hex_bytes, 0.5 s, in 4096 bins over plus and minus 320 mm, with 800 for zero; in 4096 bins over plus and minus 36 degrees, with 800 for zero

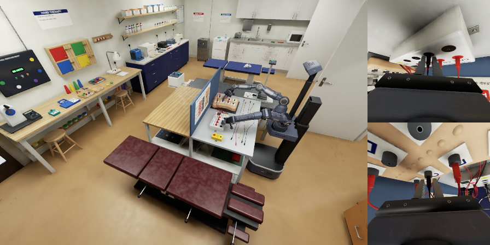R 553 1154 1880, -63 72 -29, 42 0 -91, 20. L 453 1187 1402, -24 72 65, -94 0 -34, 16. Base. Camera 1270, -1 64 77, 100 2 0

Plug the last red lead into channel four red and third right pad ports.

80B80272B800800800C418047FF73381481D813C40800800800
